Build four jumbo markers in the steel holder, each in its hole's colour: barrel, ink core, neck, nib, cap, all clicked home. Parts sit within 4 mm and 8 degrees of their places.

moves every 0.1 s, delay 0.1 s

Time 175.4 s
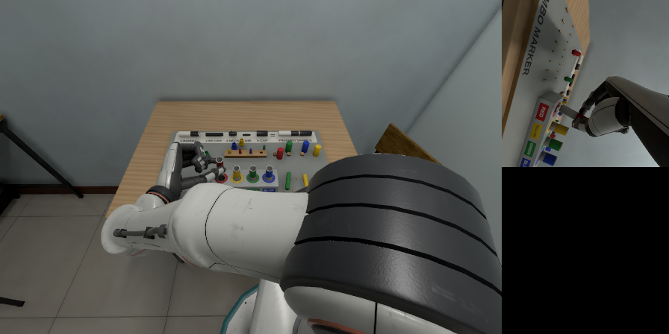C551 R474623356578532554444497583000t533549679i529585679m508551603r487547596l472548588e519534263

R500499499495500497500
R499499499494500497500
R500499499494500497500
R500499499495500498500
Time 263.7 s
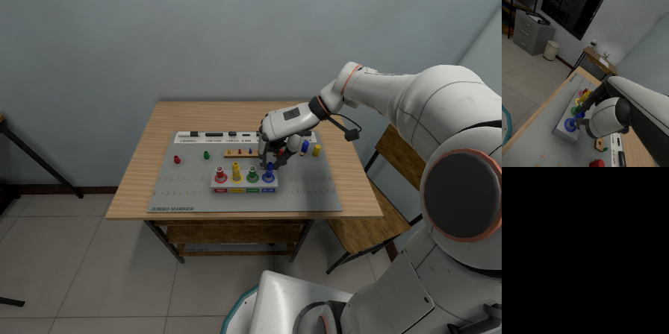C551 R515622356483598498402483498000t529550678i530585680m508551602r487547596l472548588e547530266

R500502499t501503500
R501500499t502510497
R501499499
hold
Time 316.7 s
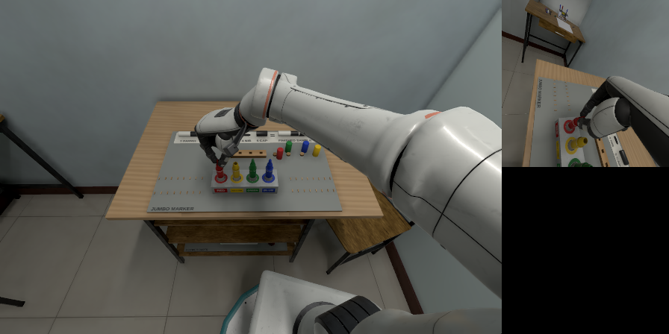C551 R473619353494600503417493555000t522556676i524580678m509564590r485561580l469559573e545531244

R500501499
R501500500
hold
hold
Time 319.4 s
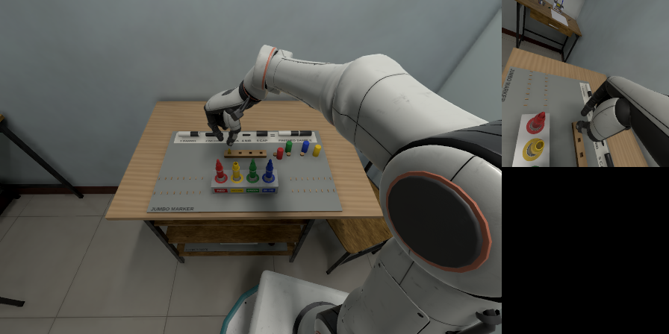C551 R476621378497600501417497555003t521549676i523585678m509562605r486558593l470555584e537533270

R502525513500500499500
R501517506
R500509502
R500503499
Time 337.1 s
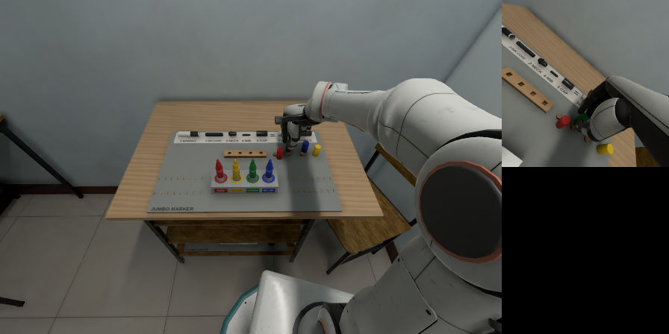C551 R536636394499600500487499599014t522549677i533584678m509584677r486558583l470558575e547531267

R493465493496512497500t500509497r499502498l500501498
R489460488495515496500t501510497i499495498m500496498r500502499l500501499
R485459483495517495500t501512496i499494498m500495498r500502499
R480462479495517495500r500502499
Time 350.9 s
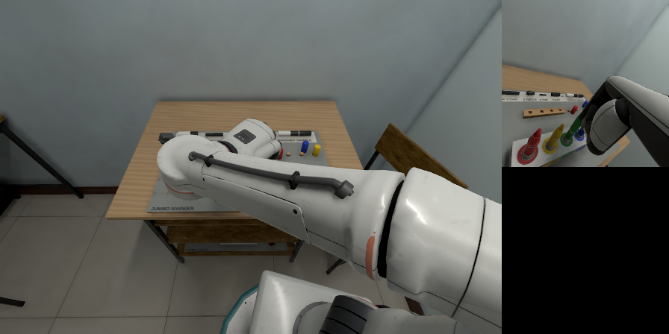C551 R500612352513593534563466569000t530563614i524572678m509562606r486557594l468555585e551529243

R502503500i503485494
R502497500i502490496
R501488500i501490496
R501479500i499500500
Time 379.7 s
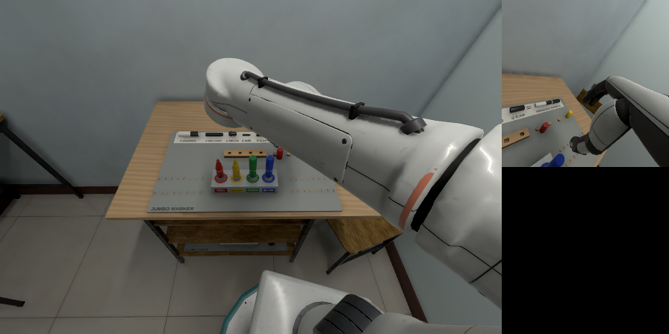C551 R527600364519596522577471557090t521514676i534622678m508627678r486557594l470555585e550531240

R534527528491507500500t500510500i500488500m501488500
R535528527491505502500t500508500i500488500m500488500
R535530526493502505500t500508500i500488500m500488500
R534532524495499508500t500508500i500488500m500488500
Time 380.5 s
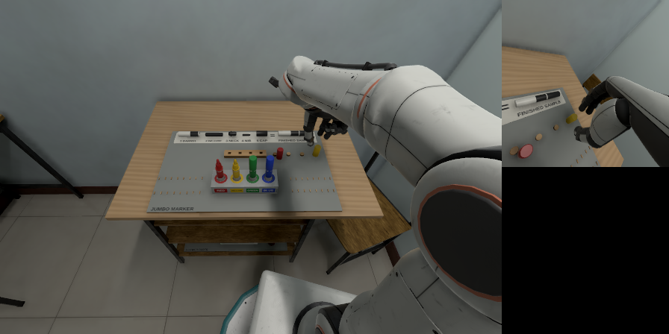C551 R554627385504600500580497559037t521536676i534592678m509597678r486557594l470555585e541532262

R509519504501497504500t501503499i500496499m500498499r500500498l500501499
R504511501t500502500i500498500m500497500r500501500l500501500
R501505500501500500500r500501500
R500502499t500503501r500500501l501500501
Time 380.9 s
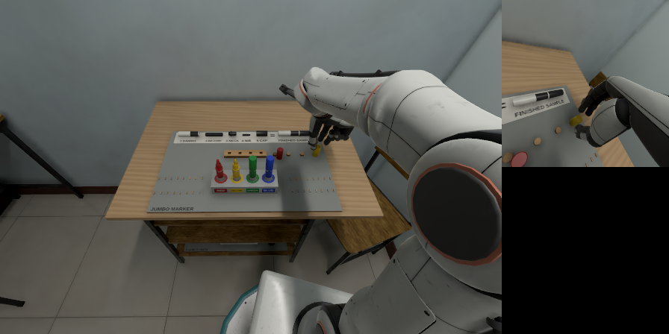C551 R557635387499600500578501562030t522540676i534589678m509592678r486557593l469556584e542532266

Rt500501500i500499500
Rt500506499i500497499m500497499r500500498l501500498
R501499500t500502500i500501500m500501500r500500499l500499500
Ri500501500m500501500
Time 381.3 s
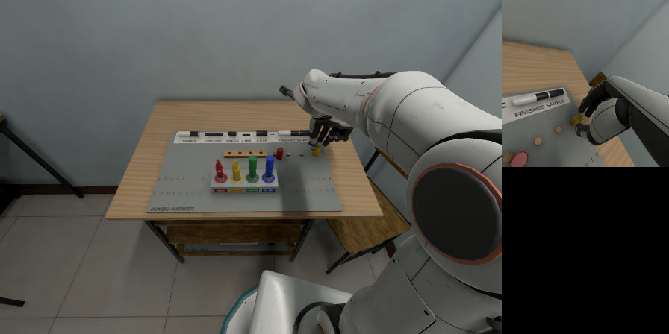C551 R557635387499600500578501562024t522543676i534588678m509589677r486557593l470556584e542532266

Rr500500501l500500501
Rt500499500
hold
hold
R500499498
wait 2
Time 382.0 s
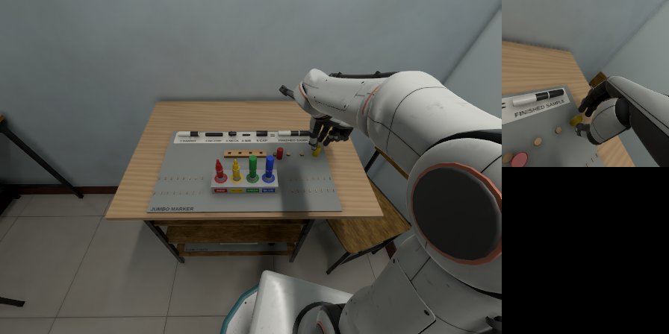C551 R557635387499600501578501562026t521543677i534590678m509590678r486557594l470556585e542532266

hold
R500503500500499500500
R500506501
R500510501
R500511500
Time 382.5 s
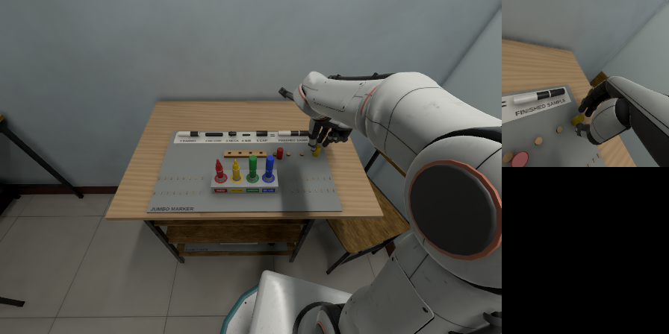C551 R557637388499600500578501563026t521543677i534590678m509590678r486557594l470556585e542532267

R500510499
R500506499
R500503499
R501502499
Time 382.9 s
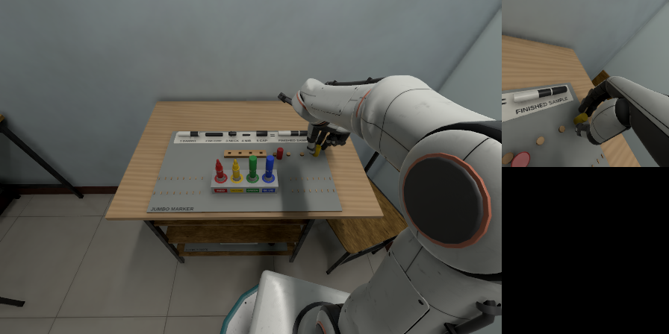C551 R557641388499600500578501563026t521543677i534590678m509590678r486557594l470556585e542533269

hold
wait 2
Rt500505500i500496500m500495500
hold
Ri500495500m500495500
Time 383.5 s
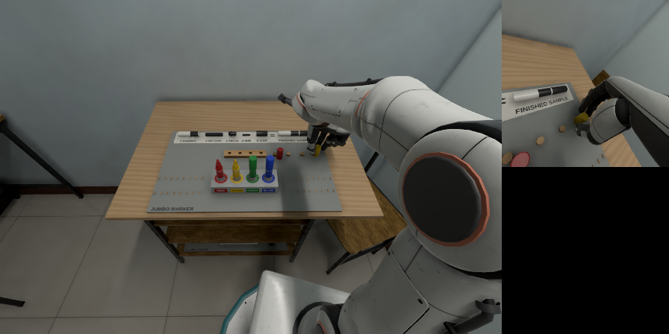C551 R557641388499600500578501563025t521543677i534589678m509589678r486557594l470556585e542533269

Rt500504500i500495500m500495500
R500499499t500499500i500495500m500499500
Rt500501500i500499500
Rt500506498i499499499m500498499r500500499l501500499
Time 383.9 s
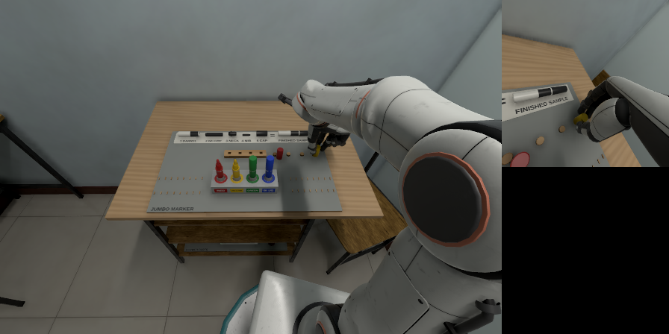C551 R557641388499600500578501563016t522547677i534584678m509585678r486557594l470556585e542533269

Rt501511497i499497498m500496498r500500496l501500496
Rt501509497
Rm499495498r500500496l501501496
Ri499496499r500500496l501501496
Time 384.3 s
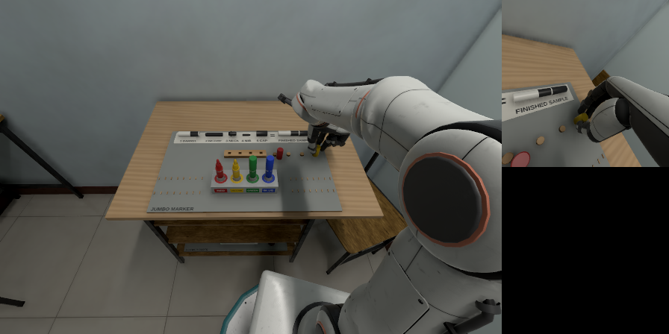C551 R557641388499600500578501563014t522549676i534584678m509584678r486557590l470556581e542533269

Rr500500496
Rm500496499r500501496l500501497
R500495499r500501496l500501497
R500489499
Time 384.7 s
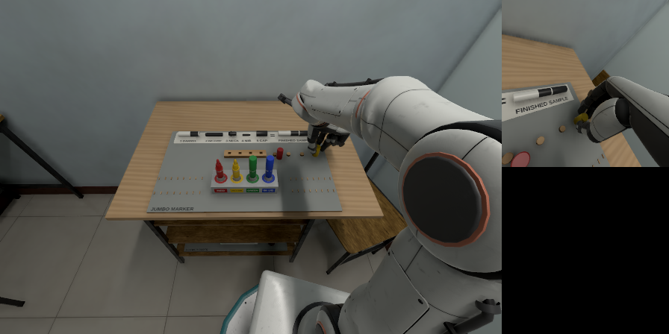C551 R557641388499600500578501563014t522549676i533584678m508584678r486557586l470557577e542533269

R499480498r499501496l500501497
R496472497
R489465494500499500500
R480460490500498500500t500508498i499495499m500496498r500502498l500501498
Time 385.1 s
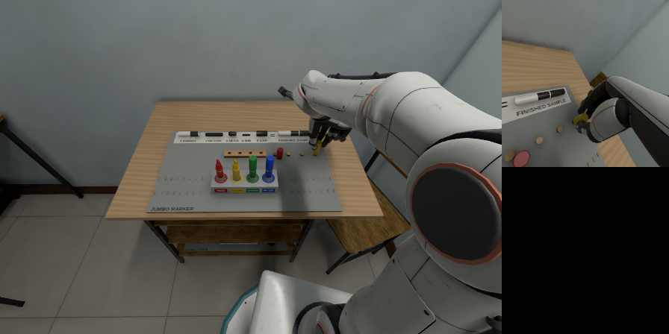C551 R556634387499600501578501563014t522549676i533584678m509584678r486558581l469558574e542532265

R472461486499496500500t500509498m500495498
R467464483499494500500t500510497i499494498
R463470481499493500500t500511497r499502499
R461474481500492501500m500495498
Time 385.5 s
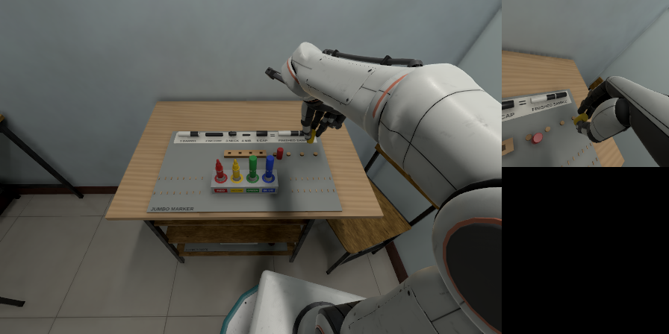C551 R547619383499600501575500566014t522549676i533584678m509584678r486560580l469559572e542531255

R459477480500492501500
R459480479499492501500
R457482479499492501500
R456485479499492501500
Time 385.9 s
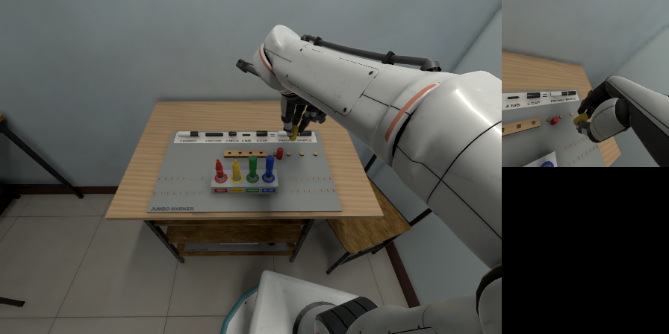C551 R527607373499600501566499575014t521549676i533583678m509584678r485561579l469559572e544531247

R455488479499492501500
R455490479499492501500
R454492478499492501500
R454497478499492501500
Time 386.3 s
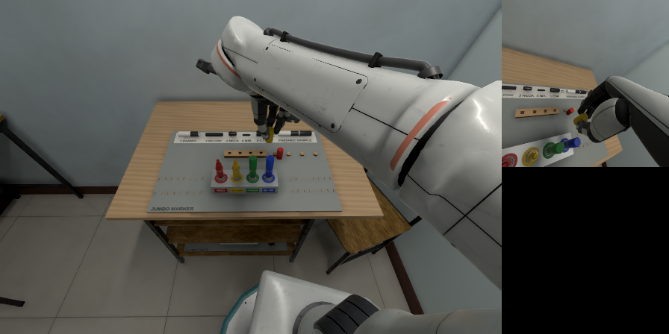C551 R507601364499600501557499582014t521549676i533583678m509584678r485561579l469559572e546531244

R458503481499493501500
R467509485499494501500
R478512490499495501500
R490511494
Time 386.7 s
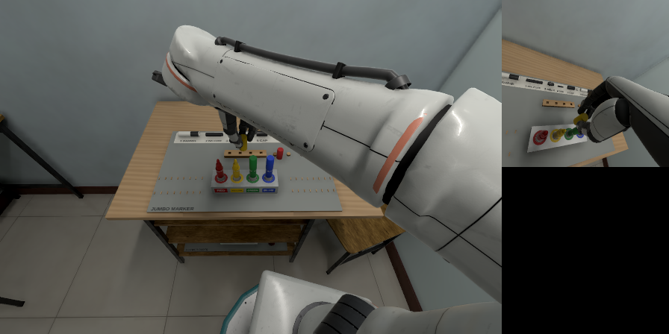C551 R490602356500600501549499587014t521549676i533583678m509584678r485561579l469559572e546531245

R497507498
R500503499500499501500
R501501500500499501500
hold
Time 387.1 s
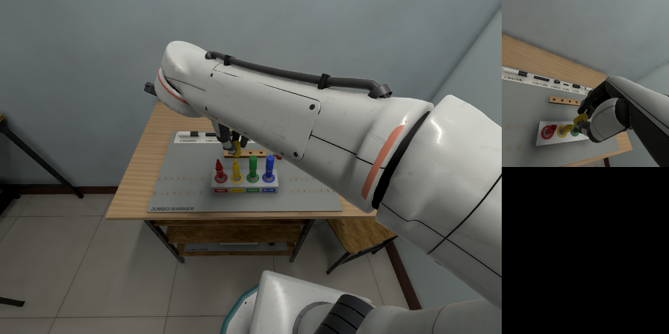C551 R487605354499600501546500589014t521549676i533583678m509584678r485561579l469559572e546531246

R501500499
hold
hold
R501499500
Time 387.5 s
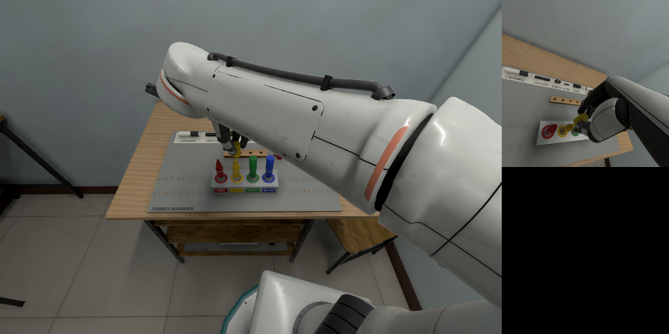C551 R486605354499600500546500589014t521549676i533583678m509584678r485561579l469559572e546531246

hold
hold
hold
R502499500
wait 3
R500500498501500500500
R498501495502500499500m500494497
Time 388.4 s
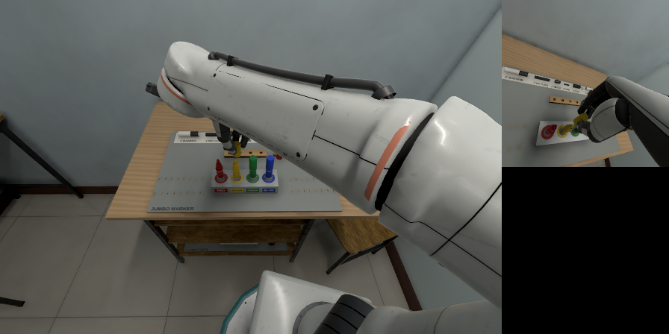C551 R487605354499600500546500589014t521549676i533583678m509584678r485561579l469559572e546531246

R498503494502500499500
R498504495
R499503497501500500500
hold
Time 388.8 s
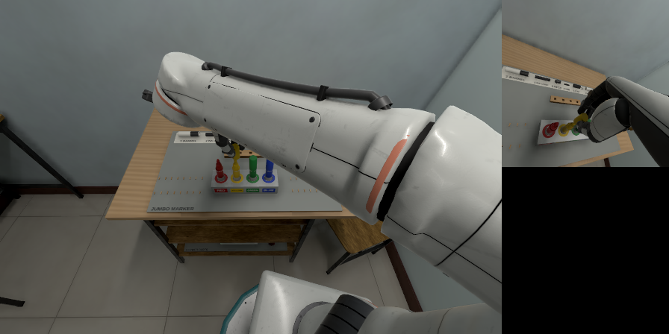C551 R486607353500600503546498589014t521549676i533583678m509584677r485561579l469559572e547531245

hold
hold
hold
R501509499t501518494i499491497m499491496r500500501l501500501
R501516499500500501500t503528490i498486495m499486494
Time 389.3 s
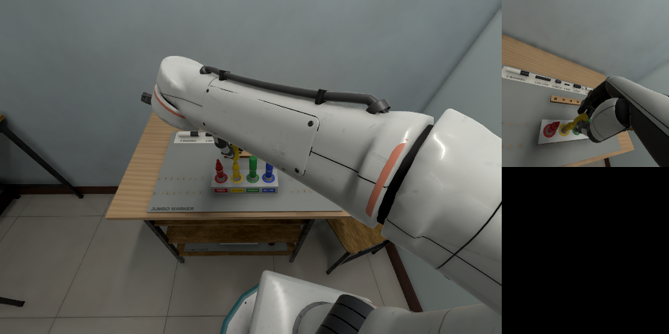C551 R485607352500600503546497589014t521549676i533583678m509584677r485561579l469559572e547531245

R501514499t503529490
R502507499500500501500i497486495r500500499
R501504499
R501504500m499486493
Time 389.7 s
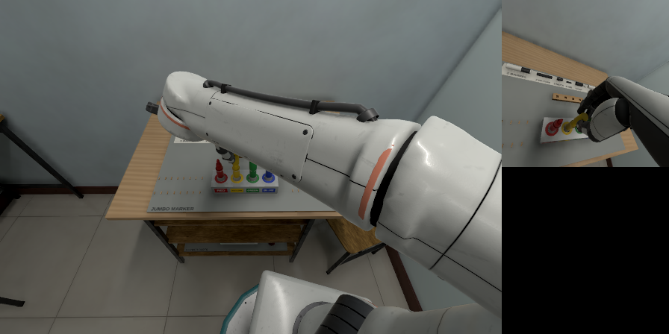C551 R485613352499600503546498589012t522550676i534583678m509583677r485561580l469559573e547531245

R501506500
R501508500
R501509499
R501509499
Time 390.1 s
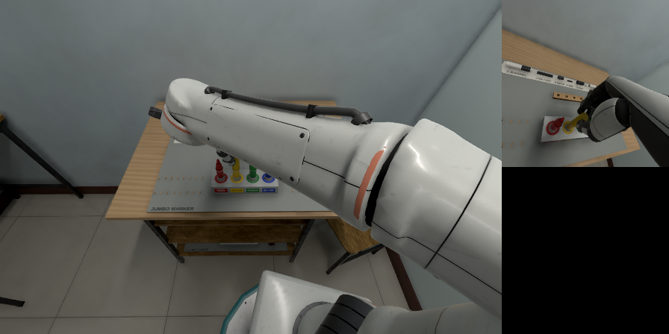C551 R485615352499600503546498589011t522550676i534583678m509583677r486561580l469559573e546531246

R501509499
R501509499
R501511498
R500514497
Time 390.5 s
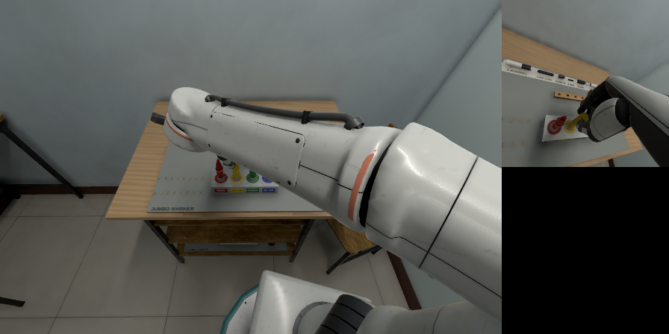C551 R488616352498600504547497588011t522551676i534583678m509583677r486561580l469559573e547528245

R500516497
R501517498
hold
R501514497
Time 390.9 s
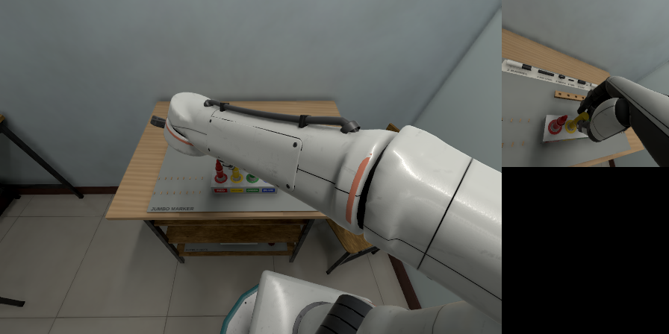C551 R487617353498600505547496588011t521550676i534583678m508582676r486561580l469559573e547528246

R501509498
R502505499
R502501499
R502498500
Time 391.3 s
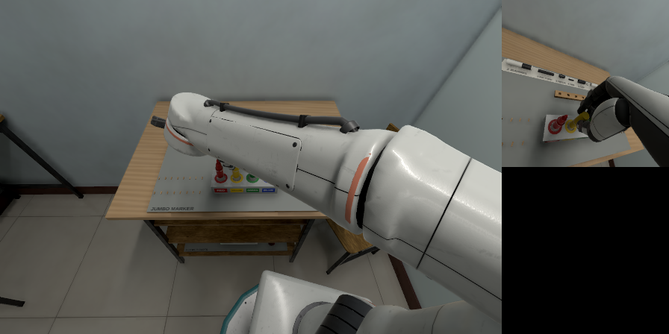C551 R485620352499600504546497589011t521551676i534583678m508582676r486561580l469559573e546531246

R501498500
hold
hold
hold
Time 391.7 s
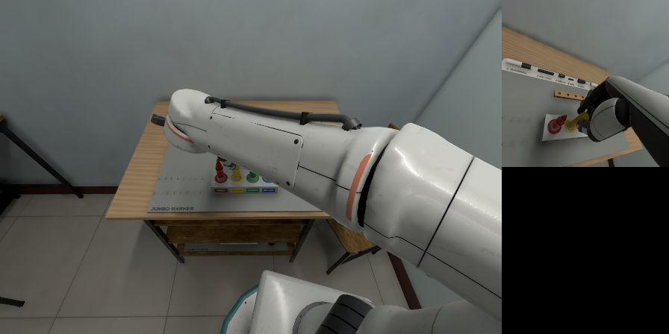C551 R485619352499600503546498589011t521551676i534583678m508582676r486561580l469559573e546531246

Rt502514496i498493498m500494498
R501499500500499500500t501500500i500499500m500499500
Rt500499500i500501500m500501500
Rt500499500i500502500m500502500
R501499499500501501500t500499500i500502500m500503500
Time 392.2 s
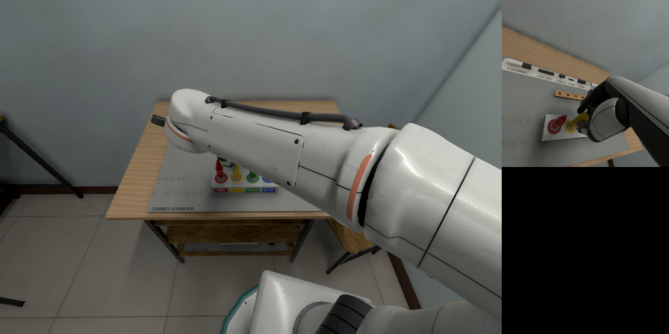C551 R485619352499600503545497589015t521548676i535585678m508583677r486561580l469559573e546531246

Rt500498500i500502500m500503500
Rt500495500i499504500m500506501r500497504l501498503
Rr500496505l501497505
Rr500498509l501497508
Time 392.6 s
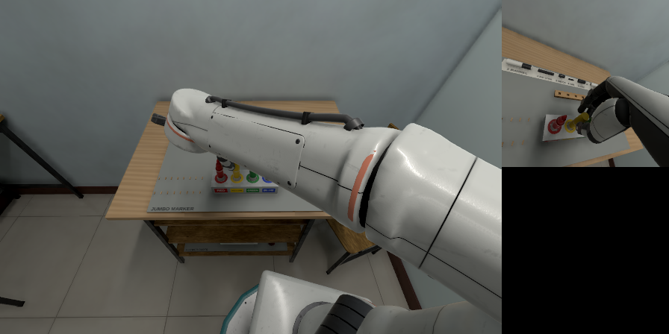C551 R485619352498600503546498589022t521545676i534588678m508588677r486559582l469558574e546531246

Rr500499506
R501498500m501500500l500500504
R502493500r500500503l500500502
R503485501r500500503l501500503
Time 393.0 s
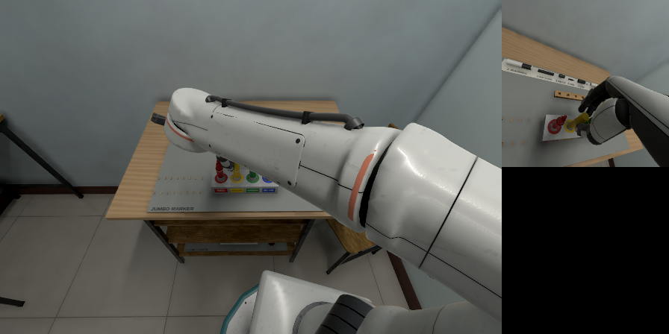C551 R485618352498600503546498589026t521543676i534590678m509590678r486557589l469556581e546531246

R507475504r500500503
R513470509499500500500r500500503l501500502
R525476519
R536489528499500499500
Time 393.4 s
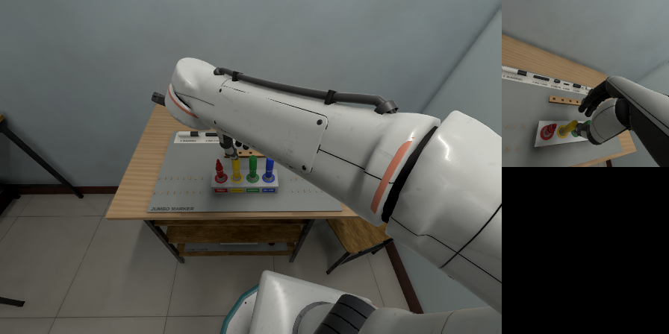C551 R489608355498600503546499589026t521543676i534590678m509590678r486557593l470556584e548531244

R542504533
R541515533500500500500
R539525531500500500500
R537529529
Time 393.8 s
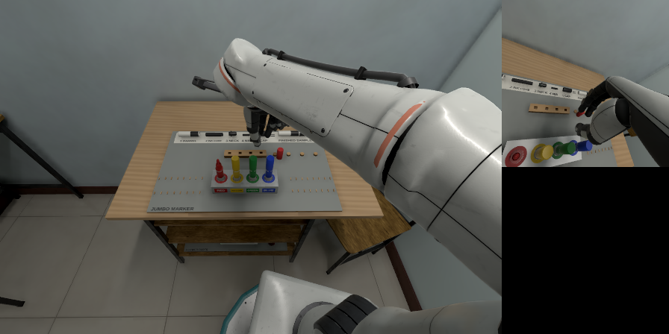C551 R506611370498600501545500589026t521543676i534590678m509590678r486557594l470556584e545531246

R534534526501501499500
R531537524500501499500
R523535517
R516531511
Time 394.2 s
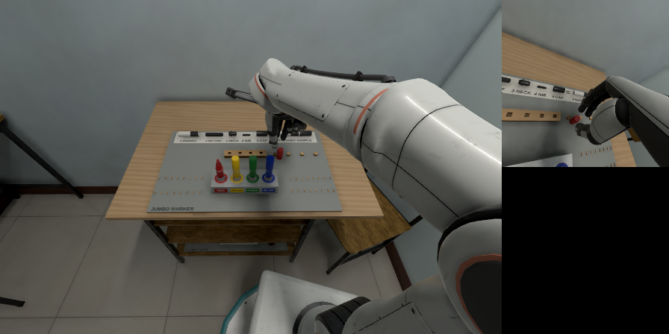C551 R520626381498600499546502589026t521543676i534590678m509590678r486557594l470556584e542531254

R508521505
R503513501
R500506500
R500503499
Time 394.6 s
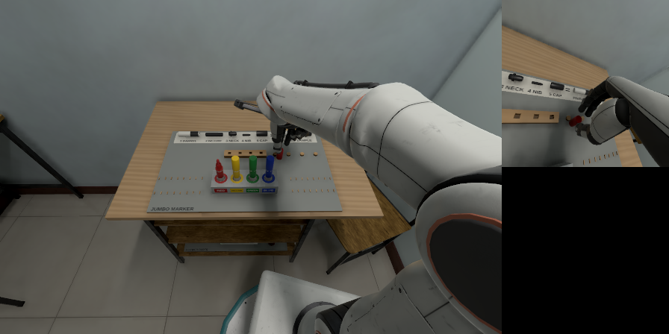C551 R523634383499600500546501589026t521543676i534590678m509590678r486557594l470556584e540531259

R501501499
hold
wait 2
R500503500
R499507501
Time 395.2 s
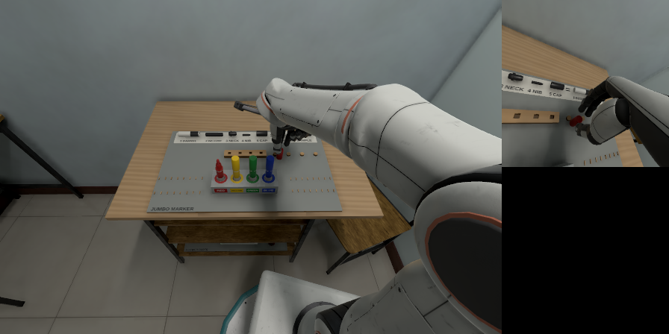C551 R523634383499600500546500589026t521543676i534590678m509590678r486557594l470556584e540531259

R500510500
R500511500
R501510499
R500508499
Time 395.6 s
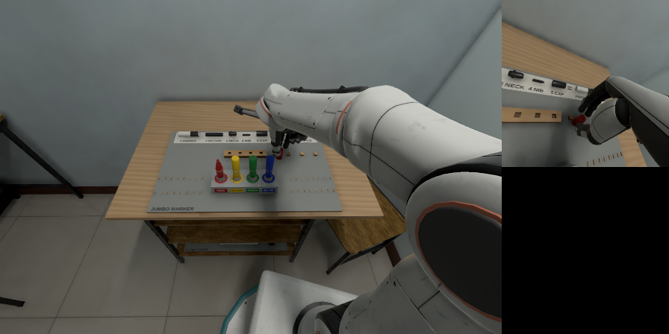C551 R523639384499600500546500589026t521543676i534590678m509590678r486557594l470556584e540532261

R501504499
hold
R501500500
hold
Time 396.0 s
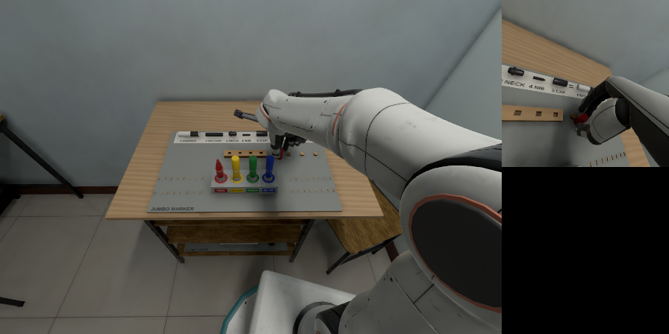C551 R523641384499600500546500589026t521543676i534590678m509590678r486557594l470556584e539532262

hold
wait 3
R500498499
hold
R500499499
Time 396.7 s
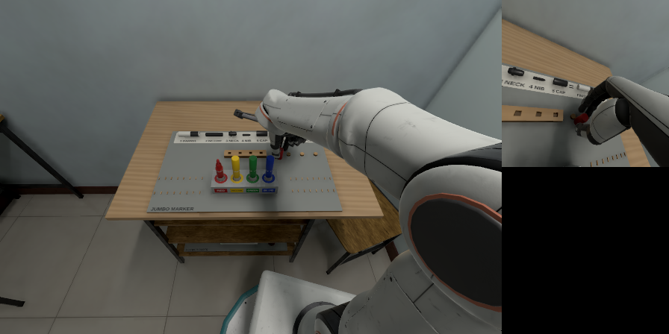C551 R523641384499600500546500589026t521543676i534590678m509590678r486557594l470556584e539532263

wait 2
Rt500502500i500496500m500498500
Rt500504500i500494500m500496500
Rt500504500m500496500
Rt500504500i500494499m500495500
